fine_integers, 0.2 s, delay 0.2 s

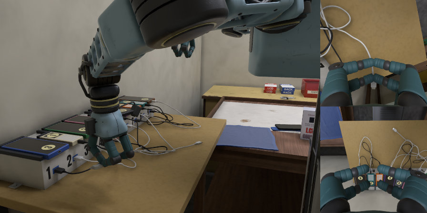R 375 -204 1125, 7 0 -100, -1 100 0, 13, tips 19 -15 109, 19 15 109, -19 15 109, -19 -15 109. L 390 293 920, -3 -5 -100, -90 44 0, 0, tips 19 5 108, 19 -5 108, -19 -5 109, -19 5 109. Base. Camera 79 779 1199, 36 -90 -24, -93 -37 -1
37456,-20444,112507,-115,30696,-9,1309,1858,-1478,10924,1857,1451,10896,-1857,1483,10874,-1857,-1454,10908,38952,29274,92014,16404,-26201,497,0,1857,452,10817,1857,-518,10834,-1857,-540,10863,-1857,550,10877,0,0,0

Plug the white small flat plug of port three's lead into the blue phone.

37449,-20443,112510,-115,30699,3,1299,1858,-1472,10929,1857,1416,10889,-1857,1474,10883,-1857,-1420,10902,43239,29144,93467,5770,-29494,660,0,1857,-602,9918,1857,1029,9385,-1857,1111,9313,-1857,-1101,9328,4,1,0
